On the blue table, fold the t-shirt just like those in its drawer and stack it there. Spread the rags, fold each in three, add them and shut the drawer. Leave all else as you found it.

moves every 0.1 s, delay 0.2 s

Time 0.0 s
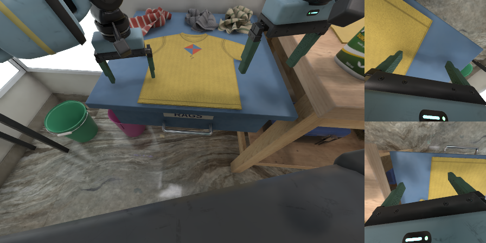C558 R556556321500600500402500481110e625515289 L470577338500600501402500482110e417534283 E489559

hold
E490494
E465479
E432459
E404442
E392435
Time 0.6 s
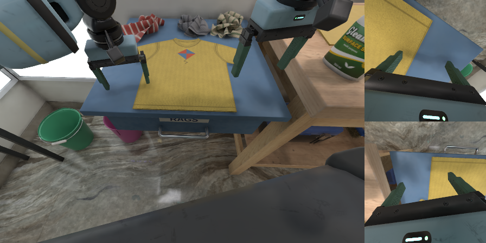C555 R550557324500600500403500474110e621515297 L462578334500600501403500474110e413535275 E485556

E401440
E429457
hold
hold
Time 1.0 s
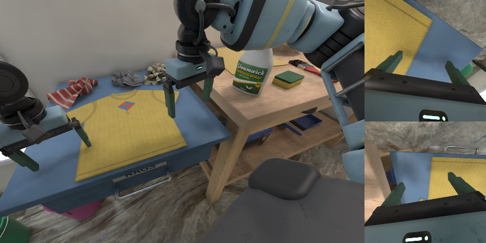C540 R508561330500600500423500436110e583520336 L424583303499600500423500436110e405539229 E460541

hold
hold
hold
hold
hold
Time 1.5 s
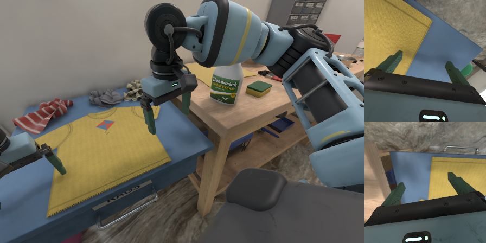C537 R499562329500600500430500429110e573521343 L418584294499600500429500429110e405540219 E455538

E507501
E526502
E555504
E586506
E615509
E638511
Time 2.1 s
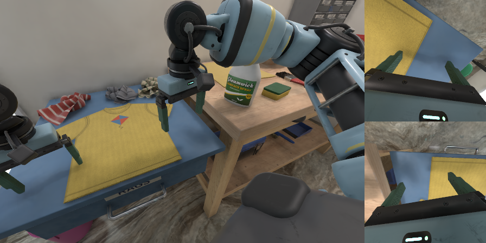C538 R512562330500600500421500439110e588521333 L427583306499600500421500439110e405540233 E463539

E654512
E662512
E661512
E651512
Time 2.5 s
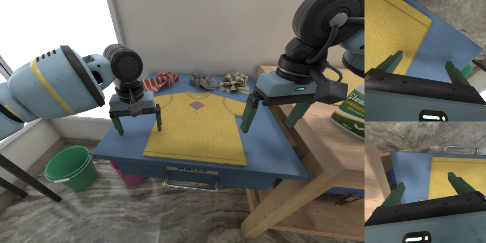C541 R573561305500600500400500502110e634520260 L492582340500600501400500502110e428539297 E501542

E633511
E608509
E578506
hold
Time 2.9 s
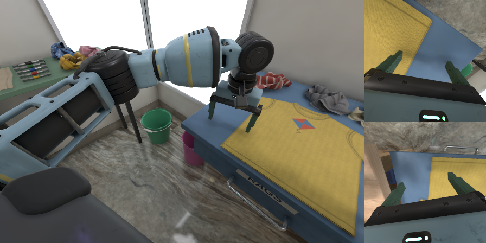C544 R603560255500600500419500559110e628519183 L556582330500600501419500559110e480538331 E536544

hold
hold
hold
hold
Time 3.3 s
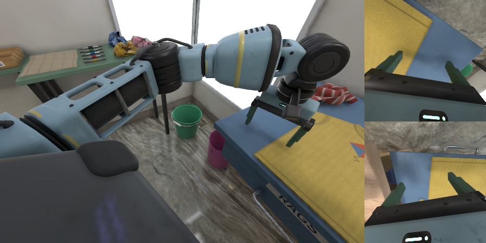C544 R606560240500600500429500570110e619519166 L570581321500600501429500571110e495538334 E545545

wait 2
E498500
E480500
E450500
E414500
E387500
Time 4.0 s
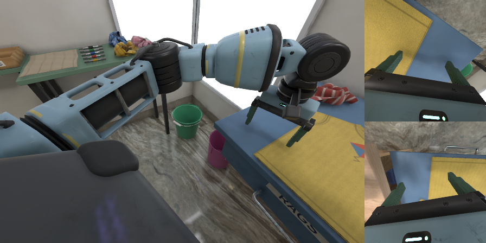C544 R606560242500600500428500569110e620519167 L569581322500600501428500569110e494538333 E544545

E375500
E380500
E403500
E438500
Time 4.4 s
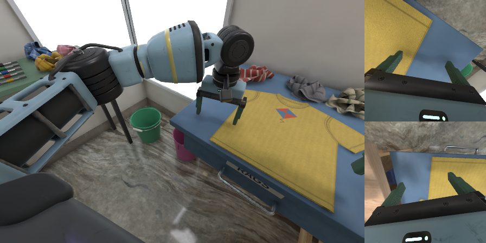C544 R593560281500600500406500534110e636519219 L527581339500600501406500534110e454538319 E520545

hold
hold
hold
hold
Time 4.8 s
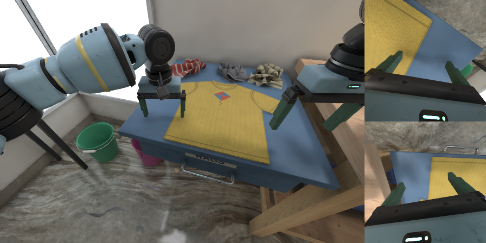C544 R572560306500600500400500501110e633519262 L491581340500600501400500501110e428538297 E501545

hold
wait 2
B492503495
B479509487
B467514480
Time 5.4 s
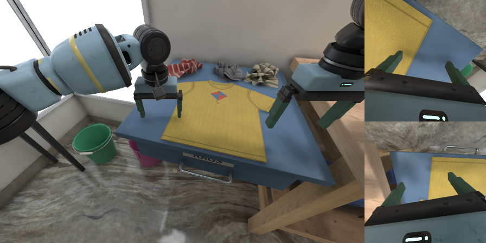C544 R571560307500600500400500500110e633519264 L489581340500600501400500500110e427538296 E500545

B464515479
B471512483
B485506491
hold
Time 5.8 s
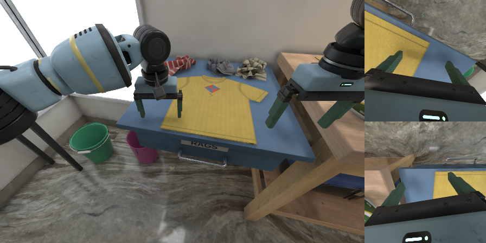C544 R571560307500600500400500500110e634519267 L489581340500600501400500500110e427538298 E500545

B501500500
B500501500
B498501499
B496501498
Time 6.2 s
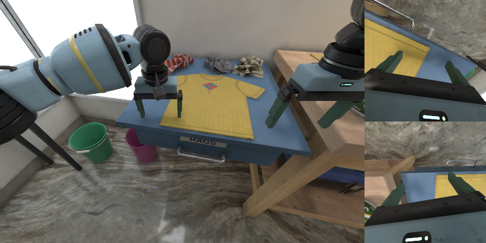C544 R571560307500600500400500500110e633518263 L489582340500600500400500500110e427538295 E500545

B495502497
B494503496
B494503496
B493503496
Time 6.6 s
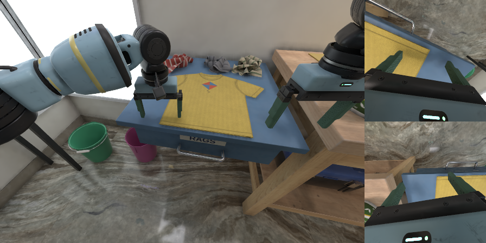C544 R571560307500600500400500500110e633519264 L489581340500600501400500500110e427538296 E500545

B492503496
B492503495
B492503495
B491504495
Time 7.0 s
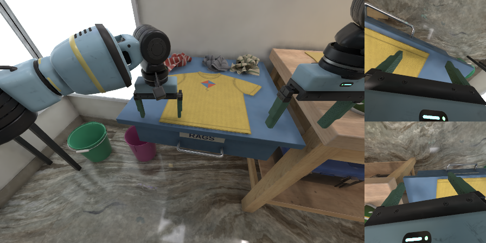C544 R571560307500600500400500500110e633519264 L489581340500600501400500500110e427538296 E500545

B490504494
B490504494
B490504494
B490504494
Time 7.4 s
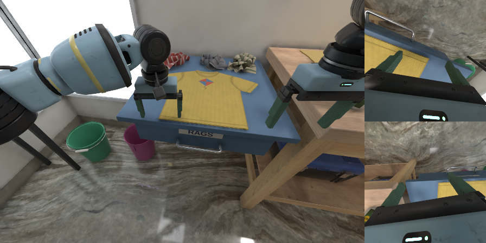C544 R571560307500600500400500500110e633519265 L489581340500600501400500500110e427538296 E500545

B490504494
B490504494
B490504494
B491504494
